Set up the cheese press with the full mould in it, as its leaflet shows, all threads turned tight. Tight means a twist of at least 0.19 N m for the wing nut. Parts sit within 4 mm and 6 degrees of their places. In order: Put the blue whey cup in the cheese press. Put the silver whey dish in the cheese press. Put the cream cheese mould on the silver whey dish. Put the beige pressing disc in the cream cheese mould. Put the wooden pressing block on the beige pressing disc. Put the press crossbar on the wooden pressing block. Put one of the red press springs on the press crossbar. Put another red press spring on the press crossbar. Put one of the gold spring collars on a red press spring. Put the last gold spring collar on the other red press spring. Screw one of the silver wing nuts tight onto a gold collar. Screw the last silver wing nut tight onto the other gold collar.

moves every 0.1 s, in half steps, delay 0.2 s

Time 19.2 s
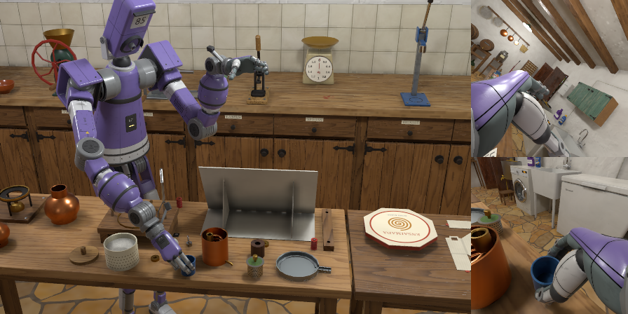C525 R455768620546587519538500408049t515513625i523576626m507576626r490540566e371693675 L508631705509509401405531494096t515512623i521394624m504394625r487393622e463707766

R500482500t500511499i500497499m500495499r500500498e490480487
R500464500t501517498i500495498m499493498r500500497e482468479
R500450500i499493498e474462476
R498448501t502516498i499491499m500492498r500500497
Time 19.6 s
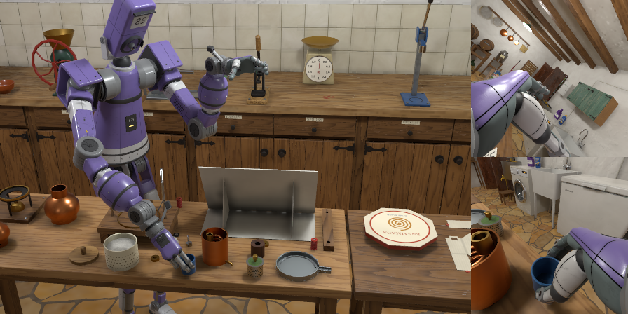C525 R455766620546587518538499408046t515514624i524575626m507575625r490540565e371692674 L509631705509509401405531494096t515512623i521394624m504394625r487393622e463707766

R498466501m500492498r500500497
hold
Rt501516498r500501497
hold
